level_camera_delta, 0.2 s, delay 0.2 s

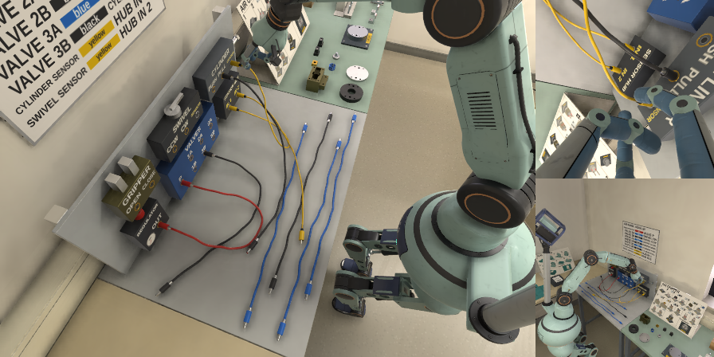R -34 560 717, -39 91 15, -85 -42 31, 31, tips 0 28 102, 19 11 147, -18 11 147. Base. Camera 787, 1 86 51, 100 -1 0

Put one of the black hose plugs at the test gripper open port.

R501499406500500499499t500500500i500500500m500500500 B500500500
